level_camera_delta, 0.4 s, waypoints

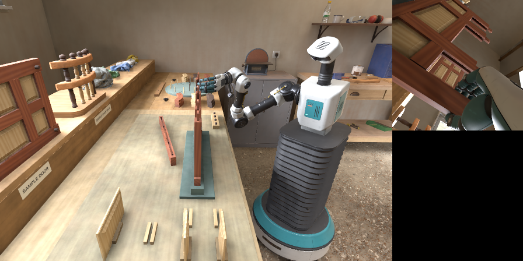R 19 302 1101, -100 10 2, -1 6 -100, 33, tips 15 23 124, 21 71 125, 3 71 124, -13 70 121, -28 70 109. Base. Camera 598, 0 44 90, 100 -1 0

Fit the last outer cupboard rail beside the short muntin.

R500509497500500500485t498525493i499487497m501497500r501498500l500498500 B500500500
